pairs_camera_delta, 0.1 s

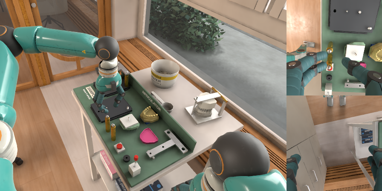R 111 262 435, -7 76 65, -40 -62 68, 126, tips 0 -75 146, 12 74 147, -12 74 147. L -122 39 778, -6 76 65, 84 -31 45, 28, tips 0 23 146, 12 -22 146, -12 -22 146. Camera 1553, 7 -76 -65

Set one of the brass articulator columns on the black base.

R: position x=+0 y=+0 z=+0 | L: position x=-1 y=+3 z=+2 rotation rx=+0.0 ry=+0.1 rz=+0.1 grip=-1 thumb thumb_x=+0 thumb_y=+0 thumb_z=+0 index index_x=+0 index_y=+0 index_z=+0 middle middle_x=+0 middle_y=+0 middle_z=+0
